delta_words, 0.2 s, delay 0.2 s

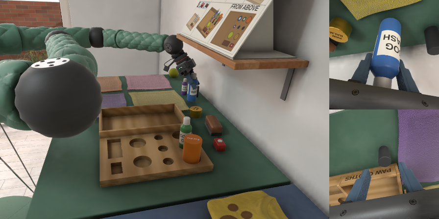R -300 354 783, 20 98 5, -25 0 97, 54. L 160 358 1012, 54 82 -20, 35 0 94, 43. Base. Camera 460, 2 44 90, 100 -4 0

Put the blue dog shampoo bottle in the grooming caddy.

R away 1 L left 80 up 27 near 18 tipaway 0 close 8 B500500500
